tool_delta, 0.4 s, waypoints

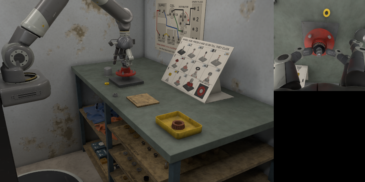R -74 371 1471, 0 100 0, -46 0 89, 39, tips 0 -32 158, 30 102 173, 0 30 160, -30 102 172. Base. Camera 484, 0 35 94, 100 1 0

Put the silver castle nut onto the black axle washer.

R500500493500500500501t500500500i500521485m500501500r500521485
